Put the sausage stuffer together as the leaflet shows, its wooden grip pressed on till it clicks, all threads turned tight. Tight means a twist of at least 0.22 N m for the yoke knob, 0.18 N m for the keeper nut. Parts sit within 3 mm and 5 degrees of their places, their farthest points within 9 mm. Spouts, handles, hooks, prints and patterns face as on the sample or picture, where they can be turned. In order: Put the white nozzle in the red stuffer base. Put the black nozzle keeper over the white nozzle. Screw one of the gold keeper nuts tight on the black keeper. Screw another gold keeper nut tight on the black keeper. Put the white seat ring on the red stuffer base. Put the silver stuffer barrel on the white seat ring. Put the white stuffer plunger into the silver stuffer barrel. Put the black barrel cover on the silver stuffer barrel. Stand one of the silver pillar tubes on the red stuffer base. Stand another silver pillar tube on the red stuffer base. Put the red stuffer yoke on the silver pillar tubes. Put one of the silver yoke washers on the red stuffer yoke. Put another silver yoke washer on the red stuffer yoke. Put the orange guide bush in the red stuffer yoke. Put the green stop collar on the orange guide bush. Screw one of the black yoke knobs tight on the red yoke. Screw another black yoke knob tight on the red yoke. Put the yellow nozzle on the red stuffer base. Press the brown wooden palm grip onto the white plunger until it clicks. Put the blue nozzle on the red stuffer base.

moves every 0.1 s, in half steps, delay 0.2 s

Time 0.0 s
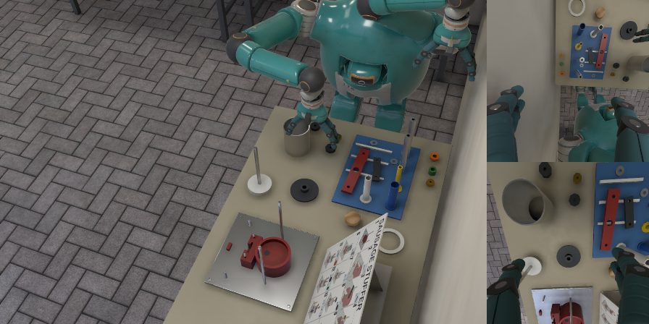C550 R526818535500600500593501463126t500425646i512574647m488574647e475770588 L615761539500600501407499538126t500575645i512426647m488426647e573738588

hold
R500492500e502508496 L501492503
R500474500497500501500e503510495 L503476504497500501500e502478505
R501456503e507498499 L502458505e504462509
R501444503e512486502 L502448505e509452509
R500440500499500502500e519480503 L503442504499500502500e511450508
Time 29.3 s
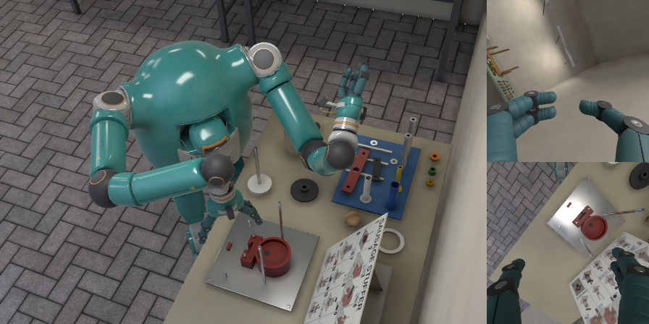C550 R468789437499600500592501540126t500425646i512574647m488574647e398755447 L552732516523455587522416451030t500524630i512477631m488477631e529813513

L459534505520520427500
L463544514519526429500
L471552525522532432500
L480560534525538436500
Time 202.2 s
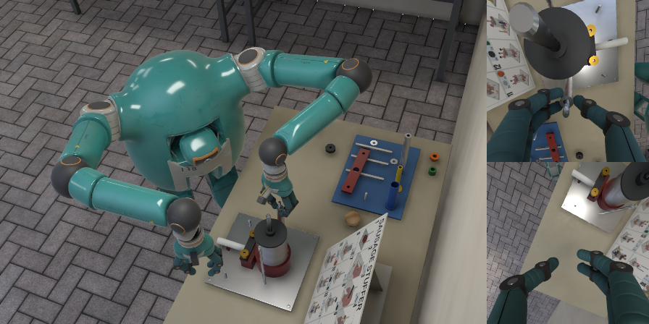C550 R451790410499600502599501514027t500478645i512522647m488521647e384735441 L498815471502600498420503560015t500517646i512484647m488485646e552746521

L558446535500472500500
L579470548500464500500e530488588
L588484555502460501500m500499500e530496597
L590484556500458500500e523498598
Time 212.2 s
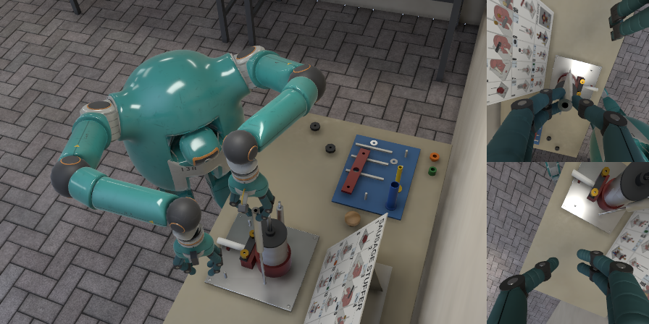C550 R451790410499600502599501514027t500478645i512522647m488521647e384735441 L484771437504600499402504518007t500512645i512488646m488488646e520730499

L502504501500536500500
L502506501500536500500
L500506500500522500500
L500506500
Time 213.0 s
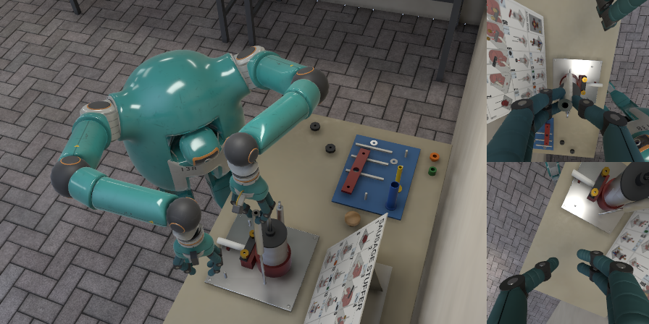C550 R451790410499600502599501514027t500478645i512522647m488521647e384735441 L484774437504600498408504539007t500512645i512488646m488488646e522732499

L500502500
L498510499
L496524498
L498544499
L500562500
L500570500
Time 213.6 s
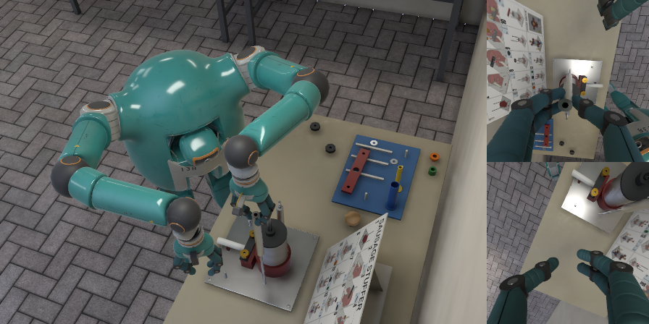C550 R451790410499600502599501514027t500478645i512522647m488521647e384735441 L483776437504600498408504538007t500512645i512488646m488488646e522733499

L500570500e512526495
L500570500e511524497
L500570500
L500574500
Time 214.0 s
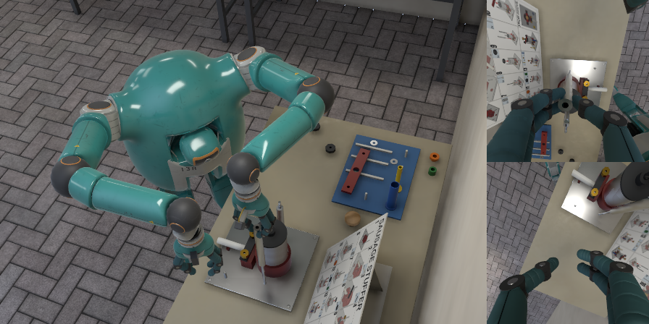C550 R451790410499600502599501514027t500478645i512522647m488521647e384735441 L483791437504600498408504538007t500512645i512488646m488488646e526739498

L502570501
L501570503
L499568502
L502554501
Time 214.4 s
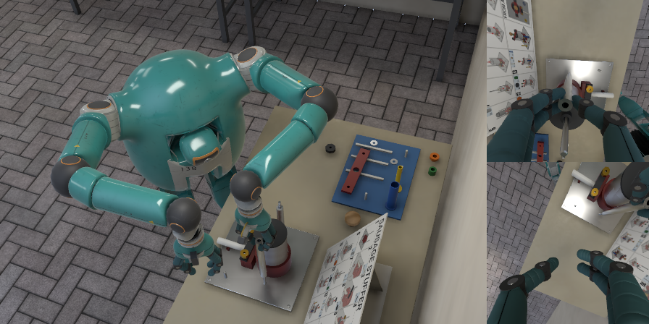C550 R451790410499600502599501514027t500478645i512522647m488521647e384735441 L483807437504600498408504538007t500512645i512488646m488488646e528746496

L502536501
L501516503
hold
hold
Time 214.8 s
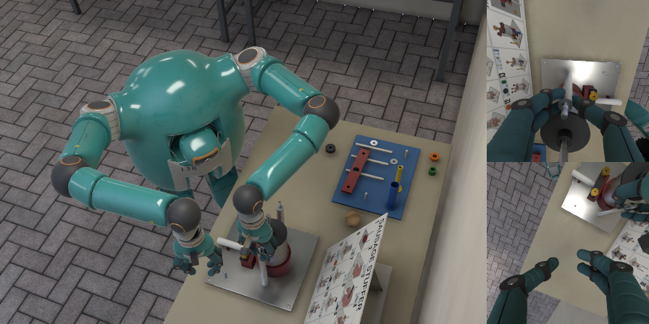C550 R451790410499600502599501514027t500478645i512522647m488521647e384735441 L483819437503600498408504538007t500512645i512488646m488488646e529752495

L500500500500500500500
hold
hold
hold
Lt500485493i500512495m500514494
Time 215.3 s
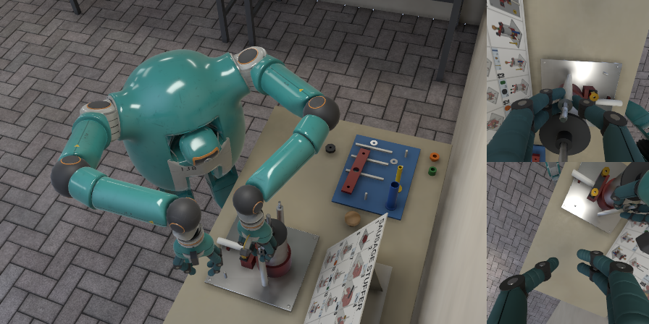C550 R451790410499600502599501514027t500478645i512522647m488521647e384735441 L483819437503600498408504538007t500512645i512488646m488488646e529752495

L502502501503500499500t500494497i500505498m500506497
Lt500501500i500499500m500499500
L501498503t500502500i500498500m500498500
L501472503t500502500i500497500m500497500
L502440501t500500499i500499500m500499500
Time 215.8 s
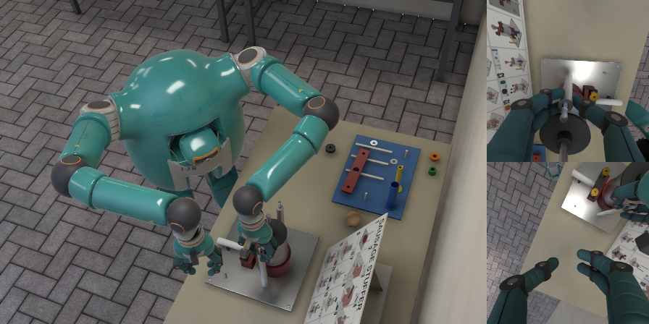C550 R451790410499600502599501514027t500478645i512522647m488521647e384735441 L483819437504600498408504538009t500514645i512487646m488487646e528752495

L500410500t500503500i500497500m500497500
L501398503t500512500i500489500m500488500
L510402515t500515501i500486500m500486501
L525416534502502501500
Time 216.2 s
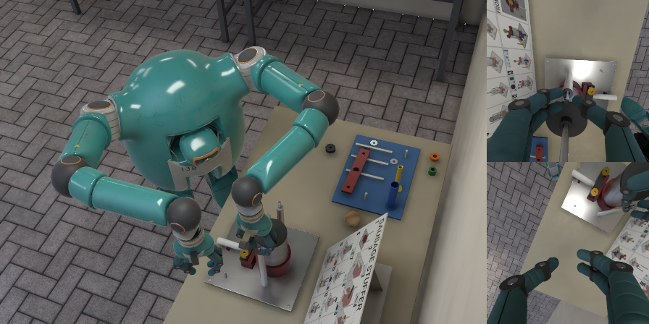C550 R451790410499600502599501514027t500478645i512522647m488521647e384735442 L483808437504600499408504538014t500516645i512484647m488485646e528747496

L544450557m500494500
L559484576t500502500
L567500587501500503500e575492580
L567500587
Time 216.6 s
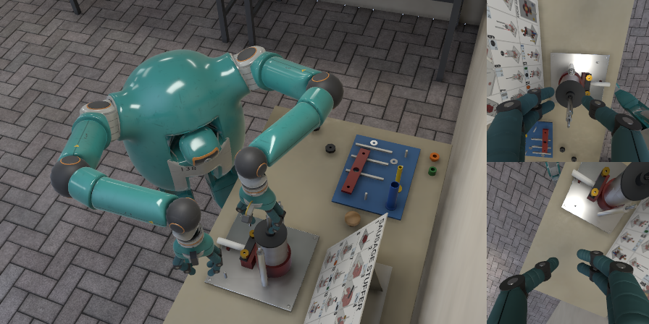C550 R451790410499600502599501514027t500478645i512522647m488521647e384735441 L489790444504600499408504539041t500530646i512471647m488472647e533739503

L567500587502502501500
L565500586
L565500586502502501500
L567500587
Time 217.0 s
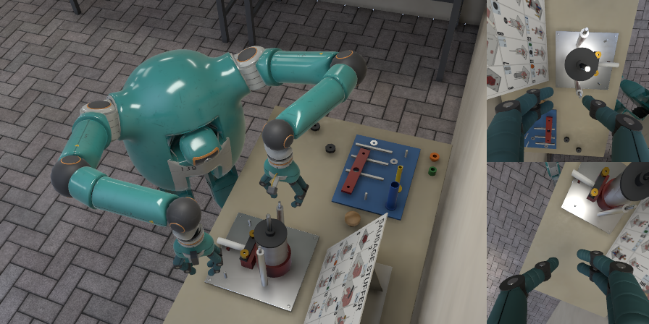C550 R451790410499600502599501514027t500478645i512522647m488521647e384735442 L504790463503600498408503540043t500530646i512471647m488470646e549738522

L567500587
L565500586502502501500e524500610
L565500586
L565502586
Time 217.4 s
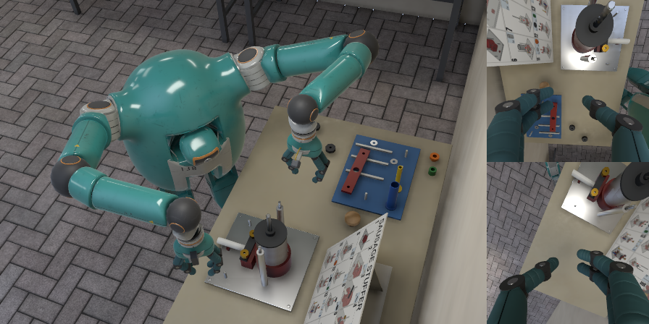C550 R451790410499600502599501514027t500478645i512522647m488521647e384735441 L519790482502600499409503541043t500530646i512471647m488470646e559740544

L566514585502500501500
L564528581502502501500
L559546576502502501500
L553562571
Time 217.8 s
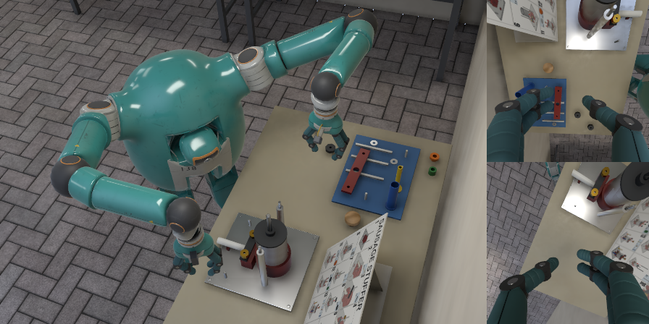C550 R451790410499600502599501514027t500478645i512522647m488521647e384735441 L534791501502600499409502541043t500530646i512471647m488470646e562742570

L547576561
L542584554502502501500
L539588550
L537590549
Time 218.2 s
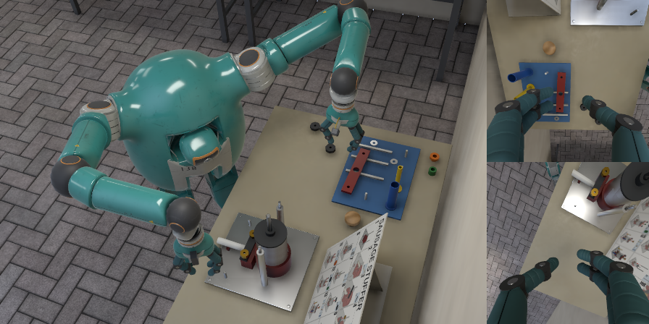C550 R451790410499600502599501514027t500478645i512522647m488521647e384735441 L546804516501600500409501542043t500530646i512471647m488470646e557744590

L537590549
L537588549501502498500e491506522
L537588549
L537586549
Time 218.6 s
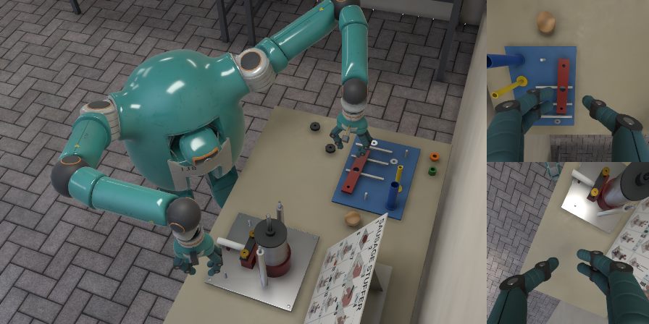C550 R451790410499600502599501514027t500478645i512522647m488521647e384735441 L554824527500600500410500543043t500530646i512471647m488470646e553744598

L533576545500500500500
L527560535
L513534518
L503512506
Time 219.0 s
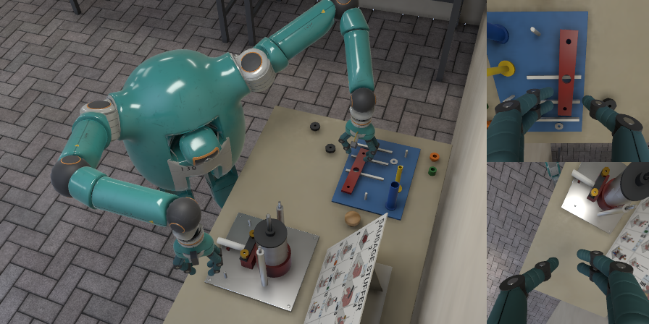C550 R451790410499600502599501514027t500478645i512522647m488521647e384735442 L562843537500600501410500544043t500530646i512471647m488470646e553745600

hold
hold
L497522496
L495544493
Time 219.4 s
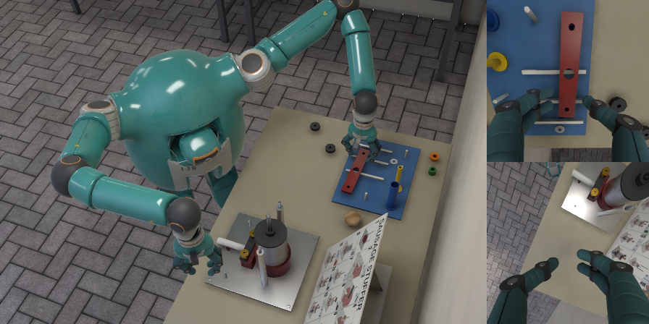C550 R451790410499600502599501514027t500478645i512522647m488521647e384735442 L564847539500600500410500544043t500530646i512471647m488470646e553745599

L497548494
L499540497500502500500t500495500i500504500m500504500
L500522500i500505500m500505500
L500506500t500495500i500505500
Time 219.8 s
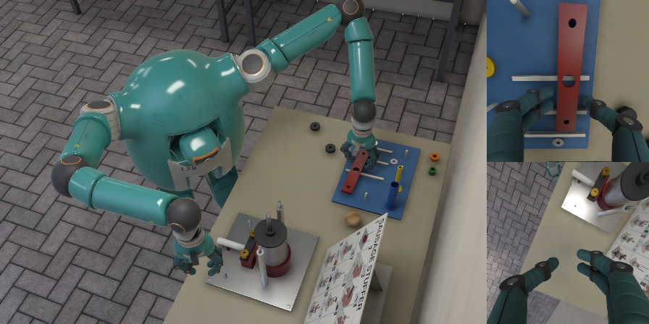C550 R451790410499600502599501514027t500478645i512522647m488521647e384735442 L564856538500600501410500544043t500530646i512471647m488470646e557747594

Lt500495500i500505500m500505500
Lt500495500i500505500m500505500
Lt500499500i500501500m500505500
Lt500491497i500506498m500505498
Lt500482493i500513496m500512496
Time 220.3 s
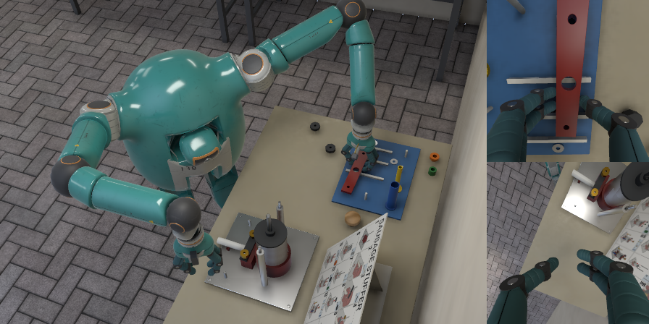C550 R451790410499600502599501514027t500478645i512522647m488521647e384735442 L563857538500600500410500545031t500524646i512476647m488476647e558748593

Lt500475489i500518494m500517494
Li500518494
Li500519494m500518494
Lt500477491
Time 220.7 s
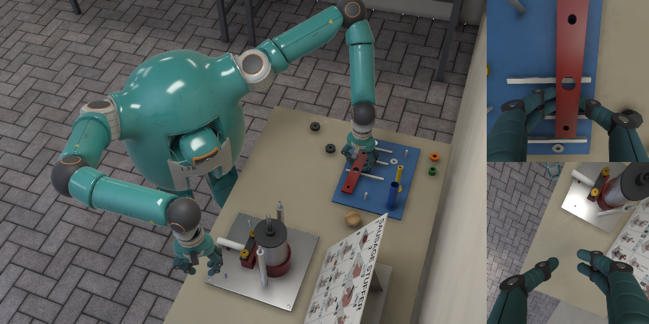C550 R451790410499600502599501514027t500478645i512522647m488521647e384735442 L563857538500600500411500545028t500522645i512477646m488477646e558748593

hold
L500496500
L497476496
L495454488500498500500
L488442462
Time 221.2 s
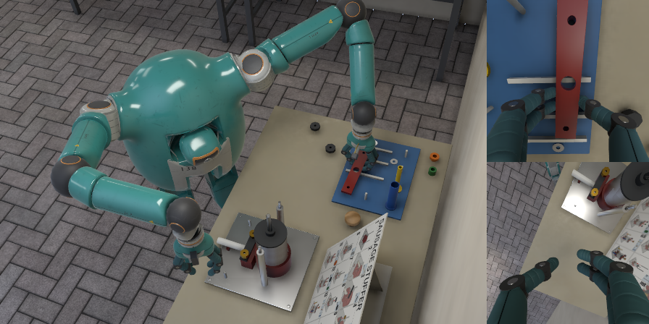C550 R451790410499600502599501514027t500478645i512522647m488521647e384735442 L563856538500600501411500545028t500522645i512477647m488477646e557748593

L481440433
L475442419
L474442416500498500500
L474442416
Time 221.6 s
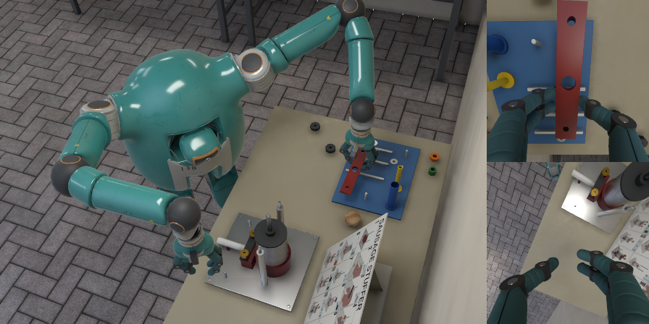C550 R451790410499600502599501514027t500478645i512522647m488521647e384735442 L560844528500600501410500544028t500522645i512477647m488477646e557747593

L474444416499498502500
L474444416499498502500
L474444416
Re500500500 L471442417500498500500e510492426
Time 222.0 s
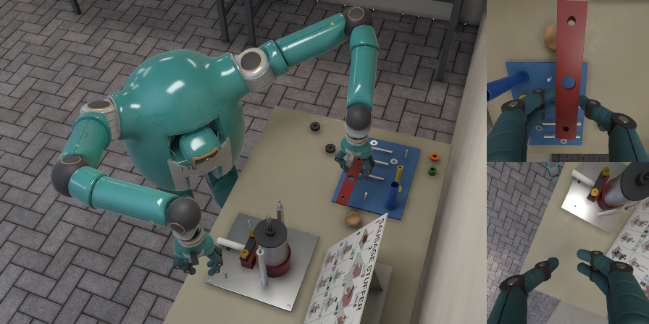C550 R451790410499600502599501514027t500478645i512522647m488521647e384735442 L554832510500600501410500543028t500522645i512477647m488477646e561748582

L468444420e504486423
L458446421
L449452426500498500500
L439454432
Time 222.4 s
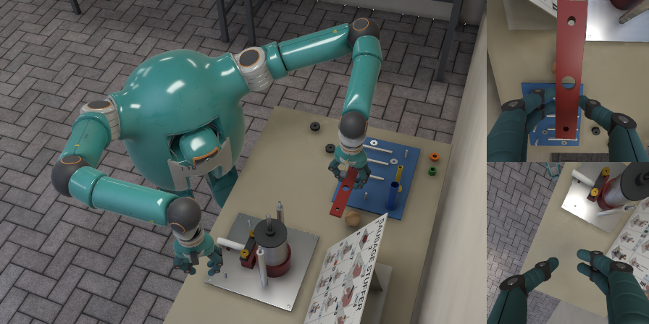C550 R451790410499600501599501514027t500478645i512522647m488521647e384735442 L547819492500600501409500542028t500522645i512477647m488477646e564747565

L432456435497498501500
L425460440
L422462443e476480424
L421462445500498500500e470476423
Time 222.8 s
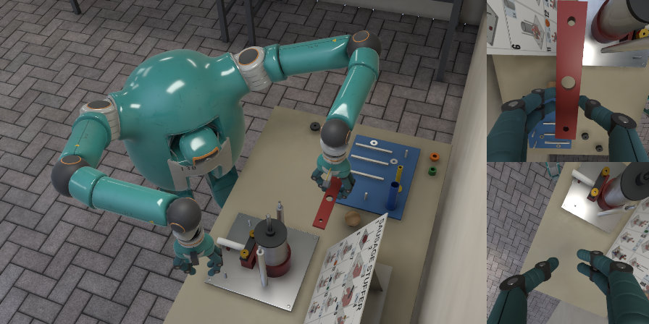C550 R451790410499600502599501514027t500478645i512522647m488521647e384735442 L533809477500600501409500540028t500522645i512477647m488477646e562745548

L421462445e466480423
L421462445e460482425
L424464447e456480429
L434470454499498502500
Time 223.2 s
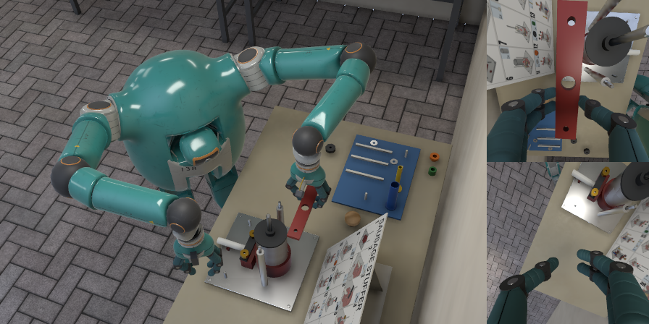C550 R451790410499600502599501514027t500478645i512522647m488521647e384735441 L515801465500600501408500540028t500522645i512477647m488477646e555741531

L449476464
L472486481
hold
L502500501
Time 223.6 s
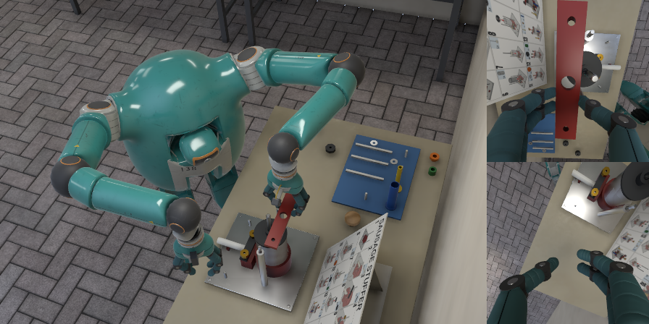C550 R451790410499600502599501514027t500478645i512522647m488521647e384735441 L502795456499600501408499539028t500522645i512477647m488477646e546738518

hold
hold
Lt500478491i500520492
L491500504498500499500
L475502509494500499500
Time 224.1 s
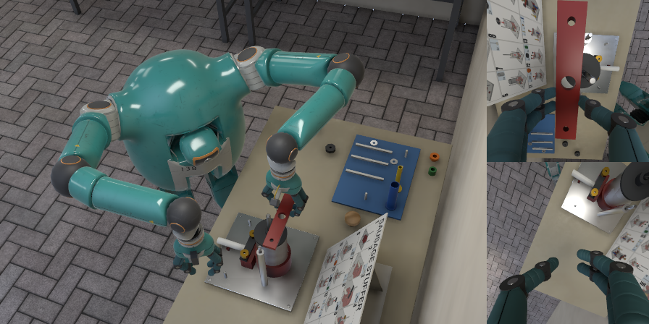C550 R451790410499600502599501514027t500478645i512522647m488521647e384735441 L502795456499600501408499539028t500522645i512477647m488477646e546738517

L463508514492500498500
L460514515492500498500
L471526512
L486540506497500501500
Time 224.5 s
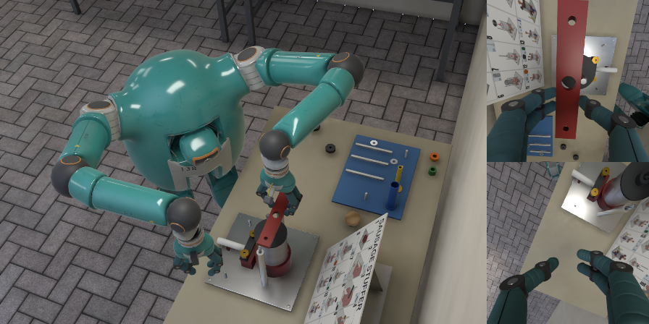C550 R451790410499600502599501514027t500478645i512522647m488521647e384735441 L497796458500600497408501539028t500522645i512477647m488477646e546737517

L499544502499500502500
L502532501
L500516500
hold
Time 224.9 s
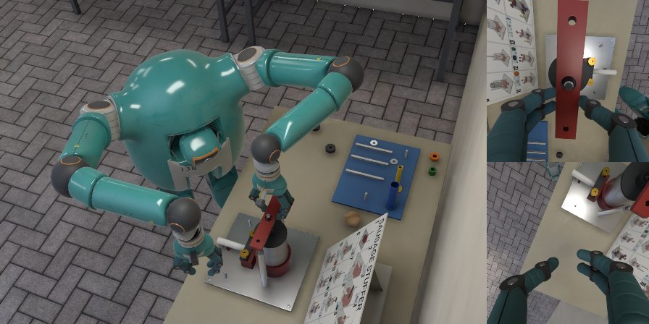C550 R451790410499600502599501514027t500478645i512522647m488521647e384735441 L493804460500600495408502539028t500522645i512477646m488477646e546740516

L500500500
hold
hold
hold
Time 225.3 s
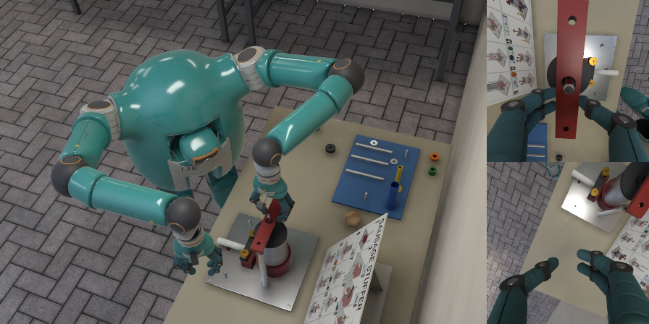C550 R451790410499600502599501514027t500478645i512522647m488521647e384735442 L493806460500600495408502539028t500522645i512477646m488477646e546741516

L500498500503498499500
L500502500
L499506497
L500510500
L500510500e496498498
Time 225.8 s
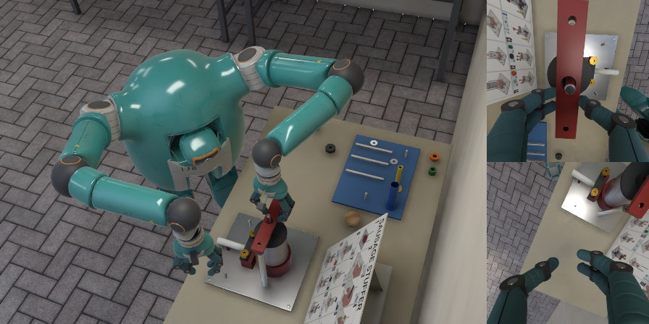C550 R451790410499600502599501514027t500478645i512522647m488521647e384735441 L494807460500600496408502538028t500522645i512477646m488477646e546741515

L500510500
L500508500
L500512500
L500510500
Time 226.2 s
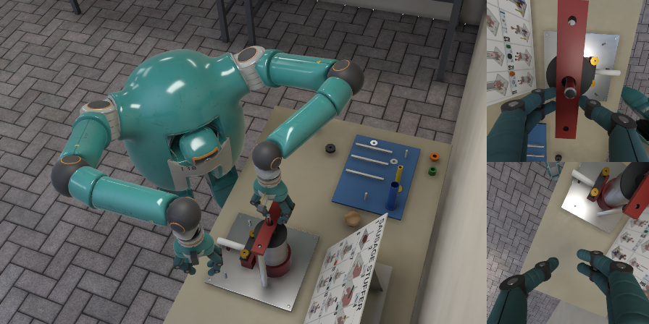C550 R451790410499600501599501514027t500478645i512522647m488521647e384735442 L493809460500600496408502538028t500522645i512477646m488477646e546741515

L500510500
L500510500
L500510500
L500500500
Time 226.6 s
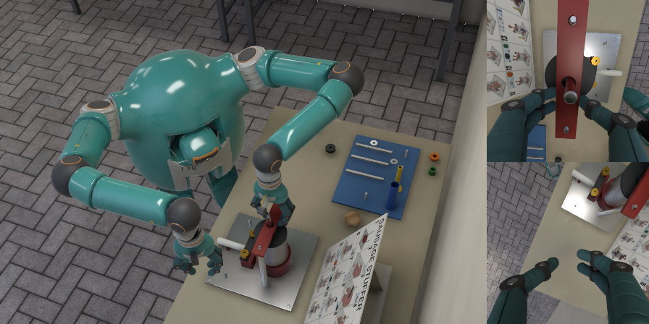C550 R451790410499600502599501514027t500478645i512522647m488521647e384735442 L494811460500600496408502538028t500522645i512477646m488477646e546743514

L500498500
hold
hold
hold
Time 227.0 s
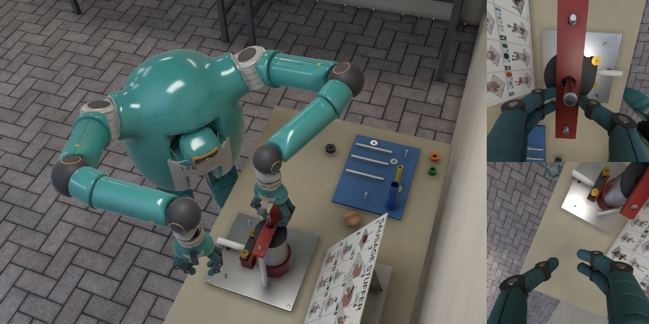C550 R451790410499600502599501514027t500478645i512522647m488521647e384735442 L493812460500600496408502538028t500522645i512477646m488477646e546743514

hold
hold
L500498500
L497496501500502500500
hold
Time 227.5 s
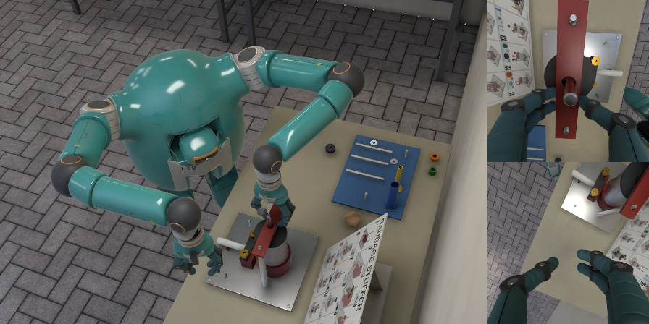C550 R451790410499600502599501514027t500478645i512522647m488521647e384735442 L493812460500600496408502538028t500522645i512477646m488477646e546743514

hold
L500502500
L500506500
L500510500
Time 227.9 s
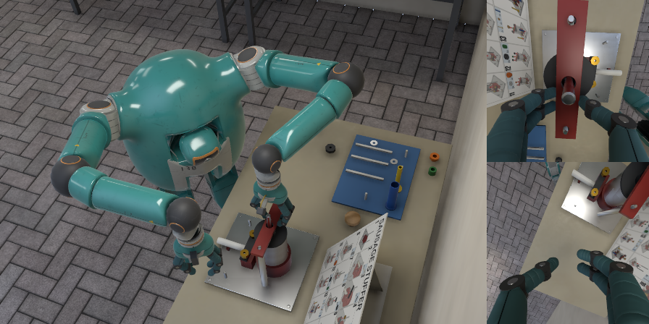C550 R451790410499600502599501514027t500478645i512522647m488521647e384735442 L493811460500600496408502539028t500522645i512477646m488477646e546743514

L500512500
L500500500
hold
hold
hold
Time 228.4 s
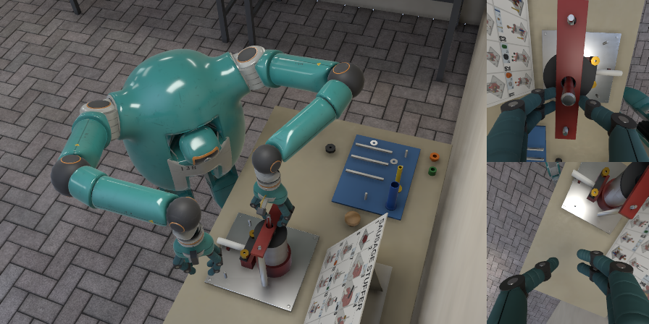C550 R451790410499600502599501514027t500478645i512522647m488521647e384735442 L493812460500600496408502539028t500522645i512477646m488477646e546743514

L500500500
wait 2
L500498500
L500496500
L501496498
L501498498
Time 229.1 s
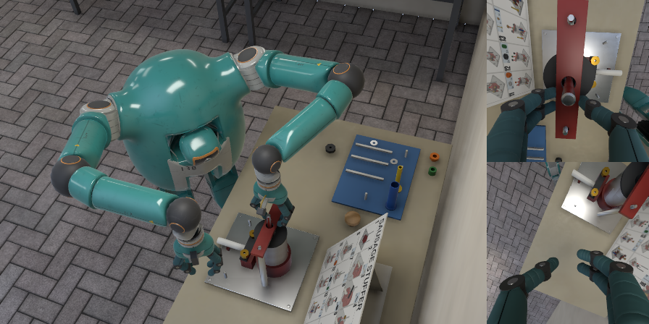C550 R451790410499600502599501514027t500478645i512522647m488521647e384735442 L493812460500600496408502539028t500522645i512477646m488477646e546743514

L500502500
L500506500
L500510500
L500512500
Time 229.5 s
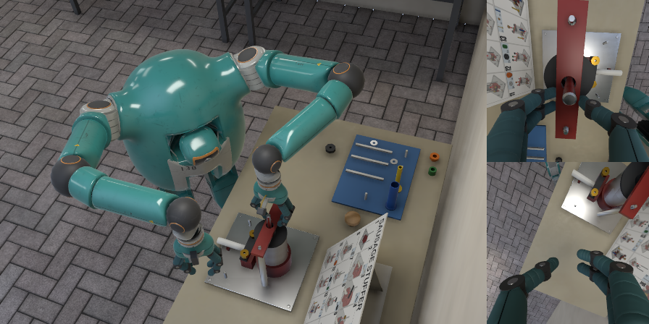C550 R451790410499600502599501514027t500478645i512522647m488521647e384735442 L493811460500600496408502539028t500522645i512477646m488477646e546743514

L500500500
R501500498
hold
L500500500
